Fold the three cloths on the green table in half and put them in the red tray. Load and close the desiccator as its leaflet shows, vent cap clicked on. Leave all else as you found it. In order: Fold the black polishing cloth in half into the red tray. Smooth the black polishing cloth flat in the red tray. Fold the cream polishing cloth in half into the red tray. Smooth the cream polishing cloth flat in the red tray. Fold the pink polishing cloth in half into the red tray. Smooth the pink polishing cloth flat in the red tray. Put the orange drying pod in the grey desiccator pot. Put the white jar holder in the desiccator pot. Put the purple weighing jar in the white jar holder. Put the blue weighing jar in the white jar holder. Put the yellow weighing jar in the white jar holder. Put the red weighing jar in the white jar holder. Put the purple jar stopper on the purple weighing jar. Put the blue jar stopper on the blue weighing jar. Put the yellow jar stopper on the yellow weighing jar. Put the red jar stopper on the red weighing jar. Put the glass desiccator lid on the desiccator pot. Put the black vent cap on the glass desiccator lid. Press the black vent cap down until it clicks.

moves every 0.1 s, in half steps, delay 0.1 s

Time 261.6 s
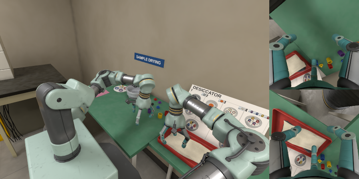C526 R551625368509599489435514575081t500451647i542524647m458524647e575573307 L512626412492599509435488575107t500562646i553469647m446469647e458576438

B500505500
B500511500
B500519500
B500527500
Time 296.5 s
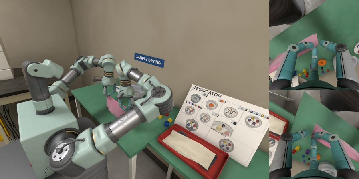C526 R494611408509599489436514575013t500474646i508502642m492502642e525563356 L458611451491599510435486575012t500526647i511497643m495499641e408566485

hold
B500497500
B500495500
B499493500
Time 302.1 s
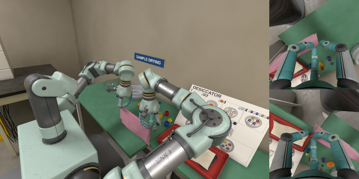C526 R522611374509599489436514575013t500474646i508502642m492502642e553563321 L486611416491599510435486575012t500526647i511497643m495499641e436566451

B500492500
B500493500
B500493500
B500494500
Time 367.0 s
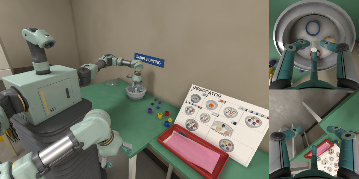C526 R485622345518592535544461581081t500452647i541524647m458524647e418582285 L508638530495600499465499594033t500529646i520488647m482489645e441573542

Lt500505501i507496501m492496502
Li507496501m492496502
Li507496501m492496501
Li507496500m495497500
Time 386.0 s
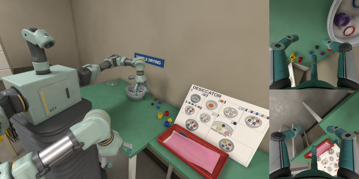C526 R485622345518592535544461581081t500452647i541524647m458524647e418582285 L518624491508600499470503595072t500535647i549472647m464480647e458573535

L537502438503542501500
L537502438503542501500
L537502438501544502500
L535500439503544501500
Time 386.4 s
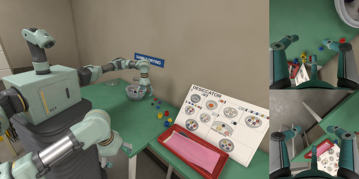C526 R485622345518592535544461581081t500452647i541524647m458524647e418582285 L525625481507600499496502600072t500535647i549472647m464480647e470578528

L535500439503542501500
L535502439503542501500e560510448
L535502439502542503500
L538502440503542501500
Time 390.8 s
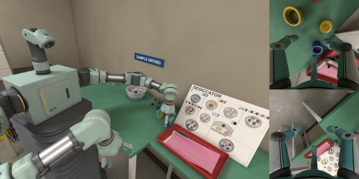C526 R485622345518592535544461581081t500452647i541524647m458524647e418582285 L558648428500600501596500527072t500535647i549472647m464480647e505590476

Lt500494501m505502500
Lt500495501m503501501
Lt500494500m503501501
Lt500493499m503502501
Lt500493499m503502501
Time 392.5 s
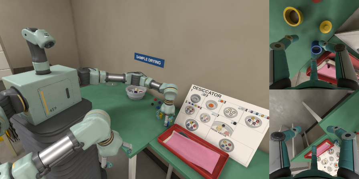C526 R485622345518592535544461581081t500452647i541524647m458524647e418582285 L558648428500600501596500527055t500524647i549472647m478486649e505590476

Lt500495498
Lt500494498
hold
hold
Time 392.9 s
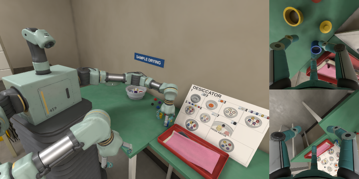C526 R485622345518592535544461581081t500452647i541524647m458524647e418582285 L558648428500600501596500527054t500523646i549472647m478485650e505590476

L497494499
L497490499
L497482499
L496474500
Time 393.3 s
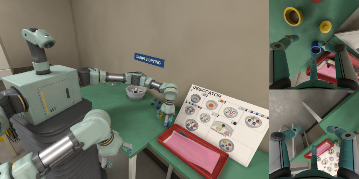C526 R485622345518592535544461581081t500452647i541524647m458524647e418582285 L558648428500600500596500527054t500522646i549472647m478485650e505589476

L496464500
L496458500
L497452499
L497452499
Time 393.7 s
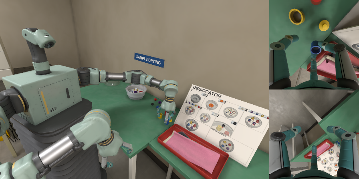C526 R485622345518592535544461581081t500452647i541524647m458524647e418582285 L558642429500600500596499527054t500522646i549472647m478485650e505587476

L497452499
L496452500
L496452500
L496452500
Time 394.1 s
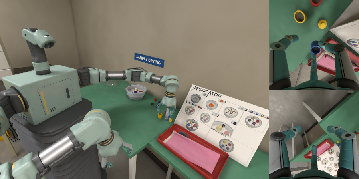C526 R485622345518592535544461581081t500452647i541524647m458524647e418582285 L558634429500600500596499527054t500522646i549472647m478485650e506582476

L493454504
L490456510
L480462525500496500500
L471466539500490500500
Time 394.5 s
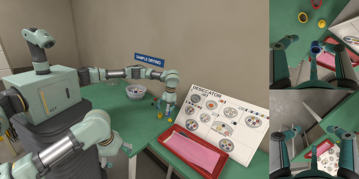C526 R485622345518592535544461581081t500452647i541524647m458524647e418582285 L557626430500600500596499527054t500522646i549472647m478485650e506577477

L461478554500488500500
L458488560500486500500
L455496564500488500500
L455498564500486500500
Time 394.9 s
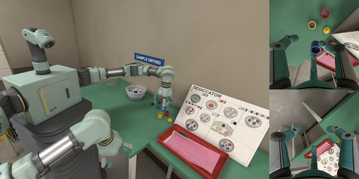C526 R485622345518592535544461581081t500452647i541524647m458524647e418582285 L551623439501600500594499534054t500522646i549472647m478485650e502576487

L455496564500488500500
L455496564501486502500
L454498565501488502500
L454498565501488502500
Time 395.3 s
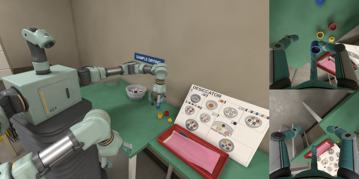C526 R485622345518592535544461581081t500452647i541524647m458524647e418582284 L544623451501600501591499541054t500522646i549472647m478485650e496577500

L455498564500488500500
L455496562500486500500
L455496562500486500500
L455496564500488500500
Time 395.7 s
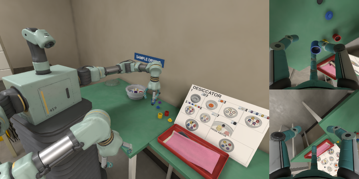C526 R485622345518592535544461581081t500452647i541524647m458524647e418582284 L536623463501600501587499549054t500522646i549472647m478485650e489577511

L455498564500488500500
L455498564501488502500
L455498564501486502500
L455496564501486502500
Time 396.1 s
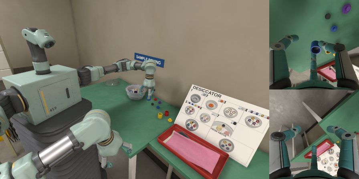C526 R485622345518592535544461581081t500452647i541524647m458524647e418582284 L529624475500600501583499555054t500522646i549472647m478485650e479577521

L455496564500488500500
L455496564500488500500
L455496564500488500500
L455498564501486502500
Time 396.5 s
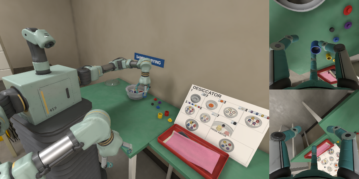C526 R485622345518592535544461581081t500452647i541524647m458524647e418582284 L522624486500600501579500562054t500522646i549472647m478485650e469577529

L455498564501488502500
L455498564500488500500
L455496564502488499500
L455496564502486499500
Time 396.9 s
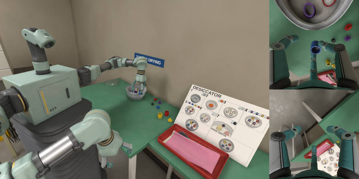C526 R485622345518592535544461581081t500452647i541524647m458524647e418582284 L515624498500600501574500568054t500522646i549472647m478485650e458576535

L455496562500486500500
L455498564500486500500
L455498564500488500500
L455498564503488501500e443498516
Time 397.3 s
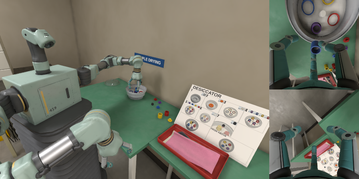C526 R485622345518592535544461581081t500452647i541524647m458524647e418582284 L507624510500600501568499574054t500522646i549472647m478485650e446575540

L455496564501488502500e448502513
L455496564500486500500
L457498563500486500500
L458502560502488499500
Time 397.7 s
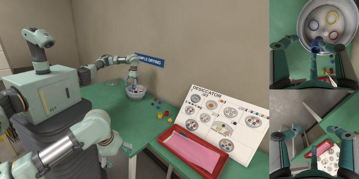C526 R485622345518592535544461581081t500452647i541524647m458524647e418582285 L500624521499600501562500579054t500522646i549472647m478485650e436575543

L464510550503490501500
L471518539500492500500
L482526521
L490528510500498500500
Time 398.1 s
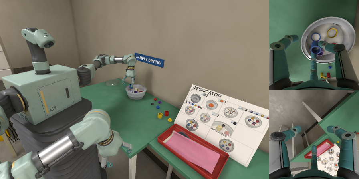C526 R485622345518592535544461581081t500452647i541524647m458524647e418582285 L494626530499600501557499582054t500522646i549472647m478485650e427575544

L495528503
L497528499
L497526499
L497520499
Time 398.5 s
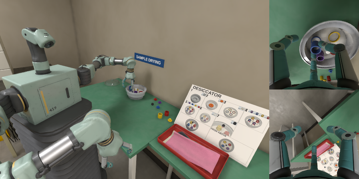C526 R485622345518592535544461581081t500452647i541524647m458524647e418582285 L494632531499600502556499583054t500522646i549472647m478485650e425577545

L497512499
L497506499
hold
hold
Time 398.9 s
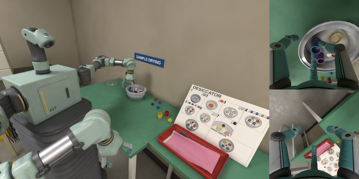C526 R485622345518592535544461581081t500452647i541524647m458524647e418582285 L494635531499600502556499583054t500522646i549472647m478485650e425578545

hold
L497498499499500498500
L498500501
L498502501496500497500e502510499
L500502500495500498500e502512499
L500502500e504510500
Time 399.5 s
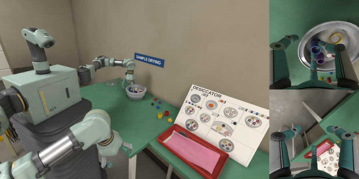C526 R485622345518592535544461581081t500452647i541524647m458524647e418582285 L494635531500600501556500583054t500522646i549472647m478485650e425578545

L500500500e506508499
L498500501e504504500
hold
hold
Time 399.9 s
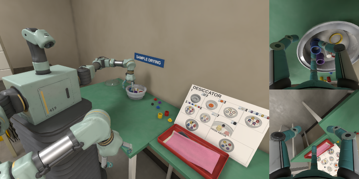C526 R485622345518592535544461581081t500452647i541524647m458524647e418582285 L494636531500600499556501583054t500522646i549472647m478485650e425580545

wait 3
L497498499
L499500498
hold
L499502498
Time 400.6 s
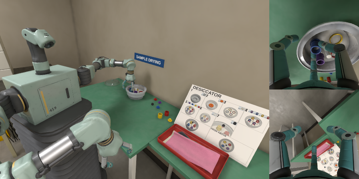C526 R485622345518592535544461581081t500452647i541524647m458524647e418582285 L494637532500600499556501583054t500522646i549472647m478485650e425580545

L497502499
L497504499
L497502499
L497502499
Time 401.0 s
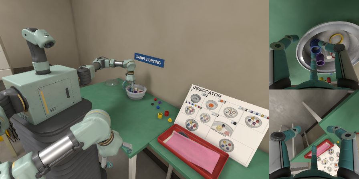C526 R485622345518592535544461581081t500452647i541524647m458524647e418582285 L494638532500600499556501583054t500522646i549472647m478485650e425580545

L497502499
L496502497
L497496499
hold
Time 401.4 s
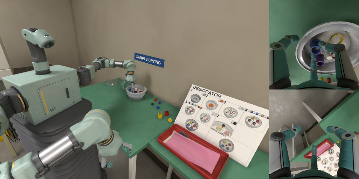C526 R485622345518592535544461581081t500452647i541524647m458524647e418582285 L494638531500600499556501583053t500522646i549472647m478485650e425581545

Lt500501501
Lt500502501
Lt500502501
Lt500501500
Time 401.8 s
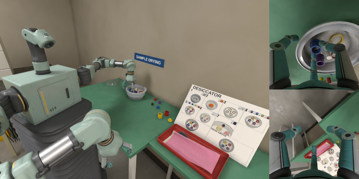C526 R485622345518592535544461581081t500452647i541524647m458524647e418582285 L494638531500600499556501583054t500524647i549472647m479486650e425580545

Lt500505499m496497500
L497498499t500503498m496498500
Lt500503498
Lt500506500m497499499
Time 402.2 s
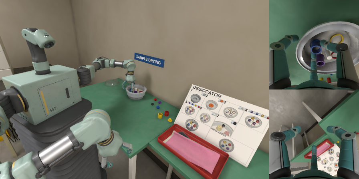C526 R485622345518592535544461581081t500452647i541524647m458524647e418582285 L494638532500600499556501583059t500528646i549472647m476485649e425580545

Lt500508501m497499499
Lm497499499
Lm497499499
Lt500501500m497499499
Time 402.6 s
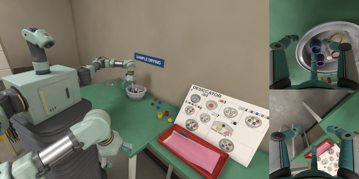C526 R485622345518592535544461581081t500452647i541524647m458524647e418582285 L494638531500600499556501583066t500536647i549472647m473484648e425580545

Lm497499499
Lm497499499
hold
hold
hold
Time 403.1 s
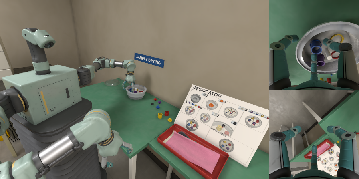C526 R485622345518592535544461581081t500452647i541524647m458524647e418582285 L494638531500600499556501583069t500536647i549472647m470482647e425580545

L497494499
L497490499
L497484499
L497478499
L497472499
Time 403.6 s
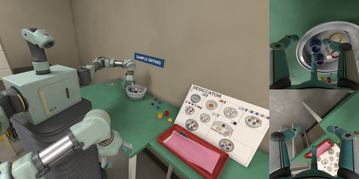C526 R485622345518592535544461581081t500452647i541524647m458524647e418582285 L494637531500600499556501583069t500536647i549472647m470482647e425580545

L497464499
L497462499
L497460499
L498460497
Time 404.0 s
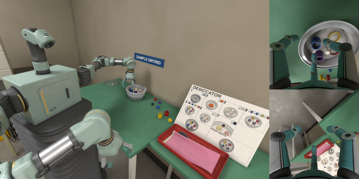C526 R485622345518592535544461581081t500452647i541524647m458524647e418582285 L494632532500600499556501583069t500536647i549472647m470482647e425578545

L500460496
L505460488498498501500
L513462479500496500500
L529474458500492500500e545502495
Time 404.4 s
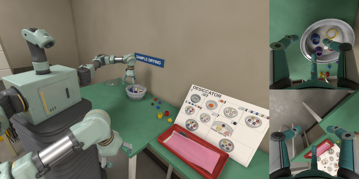C526 R485622345518592535544461581081t500452647i541524647m458524647e418582285 L495625531500600499556501583069t500536647i549472647m470482647e426575544

L544486439500488500500e564510492
L555498426500486500500e580516487
L557502422500484500500
L556502423500486500500
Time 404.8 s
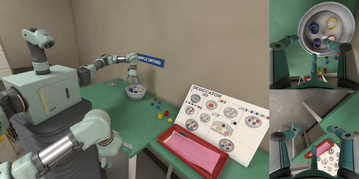C526 R485622345518592535544461581081t500452647i541524647m458524647e418582285 L502622522500600499551501586069t500536647i549472647m470482647e436575543

L554502424500486500500
L554502424500486500500
L556502423502484499500
L556502423501484497500
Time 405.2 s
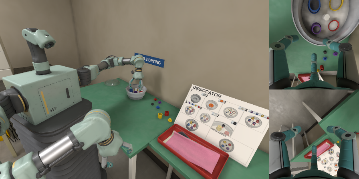C526 R485622345518592535544461581081t500452647i541524647m458524647e418582285 L512623508499600499543501590069t500536647i549472647m470482647e450576539

L556502423499486498500
L556502423499486498500
L556502423500486500500
L556502423500484500500
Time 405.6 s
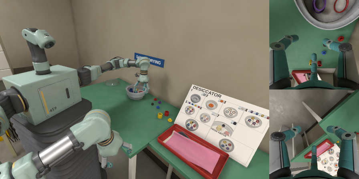C526 R485622345518592535544461581081t500452647i541524647m458524647e418582285 L522624494500600499534501594069t500536647i549472647m470482647e464577532

L556504423500484500500
Re503500501 L556504423500486500500e574500440
L556502423502486499500
L554500424501486497500
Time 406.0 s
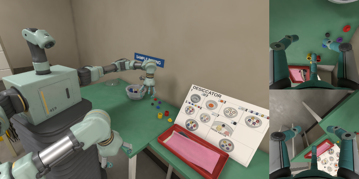C526 R485622345518592535544461581081t500452647i541524647m458524647e418582284 L533626480499600499525501597069t500536647i549472647m470482647e477578523

L554502424501486497500
L551510428499486498500
L548514434500488500500
L537522447500490500500
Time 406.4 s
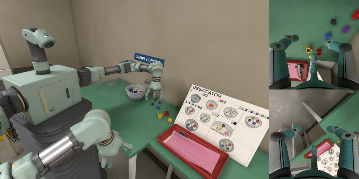C526 R485622345518592535544461581081t500452647i541524647m458524647e418582284 L543627467500600500516500599069t500536647i549472647m470482647e488578511

L526524460500492500500
L518530471
L516530475499496498500
L516534475501496497500
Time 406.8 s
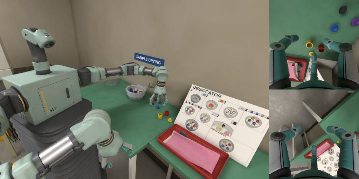C526 R485622345518592535544461581081t500452647i541524647m458524647e418582284 L549632458499600500511501599069t500536647i549472647m470482647e494580503

L516532475
L513528479500496500500
L509522483
L505514488
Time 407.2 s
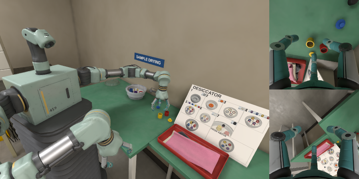C526 R485622345518592535544461581081t500452647i541524647m458524647e418582284 L552638454500600500509500600069t500536647i549472647m470482647e497584498

L502508492
L500502496
hold
hold
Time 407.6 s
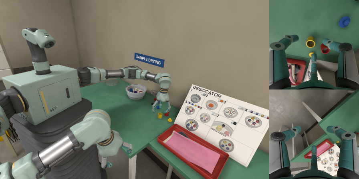C526 R485622345518592535544461581081t500452647i541524647m458524647e418582284 L553641453500600499508501600069t500536647i549472647m470482647e498585497

hold
Lt500511501i492504500
hold
Lt500511501
Lt500509500i493504500
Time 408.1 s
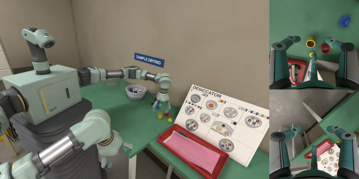C526 R485622345518592535544461581081t500452647i541524647m458524647e418582284 L553641452500600499508501600070t500545648i543475647m470482647e498585497

Lt500508499i494503500
Lt500507499i494503500
Lt500505499i494503500
Li495503500
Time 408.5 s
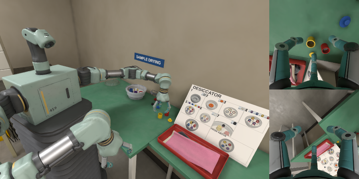C526 R485622345518592535544461581081t500452647i541524647m458524647e418582284 L553641452500600499508501600072t500554647i536479647m470482647e498585497

Li495503500
Li497502500
hold
hold
L497498499
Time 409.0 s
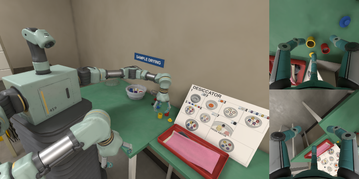C526 R485622345518592535544461581081t500452647i541524647m458524647e418582284 L553641452500600499508501600069t500556647i531482647m470482647e498585497

L497500499
L497506499
L497512499
L496516500
L495516498
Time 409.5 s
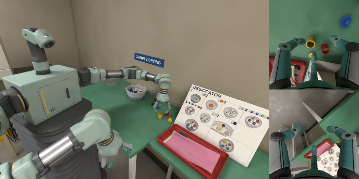C526 R485622345518592535544461581081t500452647i541524647m458524647e418582284 L553642452500600499508501600069t500556647i531482647m470482647e498586496

L495514498502498499500
L495514498
L497514499
L497516499
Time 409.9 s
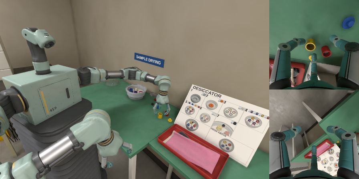C526 R485622345518592535544461581081t500452647i541524647m458524647e418582284 L553645452500600500507500600069t500556647i531482647m470482647e497587497

L497510499
L496506500
hold
hold
